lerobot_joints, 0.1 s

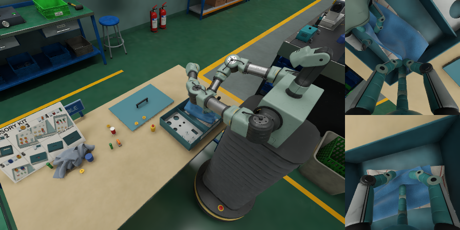R joints 86 -2 -127 95 -130 102 113, 417 -79 64, 9 -51 -86, -69 59 -42, 33, tips 0 -25 147, 21 12 147, -21 12 147. L joints 76 -3 -85 47 -128 108 89, 551 -42 130, -20 -7 -98, 26 96 -12, 0, tips 0 10 148, 6 -5 148, -5 -3 148. Torso joints 456. Base. Camera 18 794 1062, 42 -48 -77, -70 -71 5
{"right_j1.pos": 85.8, "right_j2.pos": -1.7, "right_j3.pos": -127.1, "right_j4.pos": 94.6, "right_j5.pos": -130.2, "right_j6.pos": 102.1, "right_j7.pos": 113.2, "right_grip.pos": 23, "right_thumb_x.pos": 0.0, "right_thumb_y.pos": -25.0, "right_thumb_z.pos": 146.5, "right_index_x.pos": 21.1, "right_index_y.pos": 12.2, "right_index_z.pos": 147.1, "right_middle_x.pos": -20.7, "right_middle_y.pos": 12.0, "right_middle_z.pos": 146.9, "left_j1.pos": 76.0, "left_j2.pos": -2.9, "left_j3.pos": -84.8, "left_j4.pos": 47.3, "left_j5.pos": -127.8, "left_j6.pos": 108.3, "left_j7.pos": 89.3, "left_grip.pos": 0, "left_thumb_x.pos": 0.0, "left_thumb_y.pos": 10.2, "left_thumb_z.pos": 148.2, "left_index_x.pos": 5.7, "left_index_y.pos": -4.7, "left_index_z.pos": 148.2, "left_middle_x.pos": -4.8, "left_middle_y.pos": -3.4, "left_middle_z.pos": 147.9, "t1.pos": 456.5, "forward.pos": 0.0, "left.pos": 0.0, "turn_left.pos": 0.0}

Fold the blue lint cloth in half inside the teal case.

{"right_j1.pos": 85.4, "right_j2.pos": -2.1, "right_j3.pos": -127.1, "right_j4.pos": 93.7, "right_j5.pos": -130.2, "right_j6.pos": 102.0, "right_j7.pos": 112.9, "right_grip.pos": 16, "right_thumb_x.pos": 0.0, "right_thumb_y.pos": -20.0, "right_thumb_z.pos": 146.5, "right_index_x.pos": 16.0, "right_index_y.pos": 9.2, "right_index_z.pos": 147.1, "right_middle_x.pos": -15.7, "right_middle_y.pos": 9.0, "right_middle_z.pos": 146.9, "left_j1.pos": 76.0, "left_j2.pos": -3.0, "left_j3.pos": -84.8, "left_j4.pos": 47.2, "left_j5.pos": -127.8, "left_j6.pos": 108.3, "left_j7.pos": 89.3, "left_grip.pos": 4, "left_thumb_x.pos": 0.0, "left_thumb_y.pos": -5.3, "left_thumb_z.pos": 140.3, "left_index_x.pos": -11.1, "left_index_y.pos": 6.5, "left_index_z.pos": 136.4, "left_middle_x.pos": 12.0, "left_middle_y.pos": 6.6, "left_middle_z.pos": 136.2, "t1.pos": 456.5, "forward.pos": 0.0, "left.pos": 0.0, "turn_left.pos": 0.0}
